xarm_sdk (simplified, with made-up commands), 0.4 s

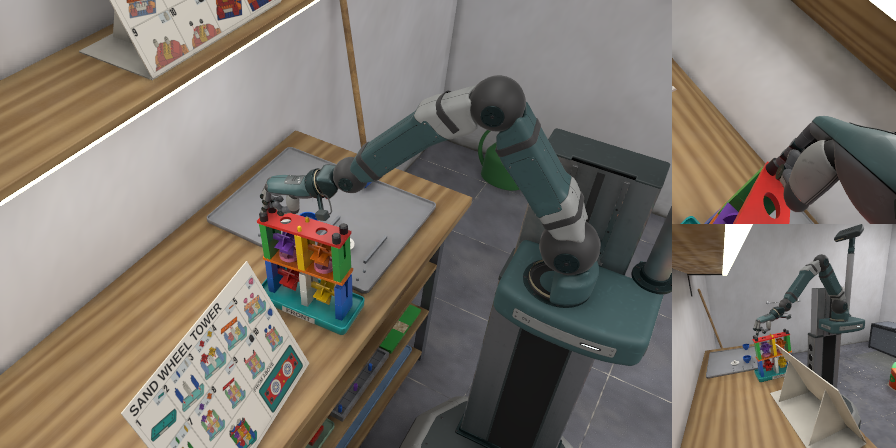R 179 -628 268, 6 -36 -93, 15 -92 37, 0, tips 21 44 80, 15 62 128, 6 43 74. Base. Camera 1207 85 1332, -66 -35 -66, -49 87 3
arm.set_servo_cartesian([179.0, -627.9, 268.4, 158.3, -0.2, 9.3])
arm.set_gripper_position(0)
arm.move_thumb(21.3, 44.0, 80.3)
arm.move_index(15.2, 61.6, 127.7)
arm.move_middle(5.9, 43.4, 74.2)
base.move(0.0, 0.0, 0.0)

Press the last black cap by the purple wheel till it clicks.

arm.set_servo_cartesian([177.2, -624.7, 274.6, 161.1, 0.0, 9.3])
arm.move_thumb(21.3, 44.2, 80.3)
arm.move_index(18.1, 41.1, 122.0)
arm.move_middle(5.9, 43.5, 74.1)
base.move(0.1, 0.0, 0.0)
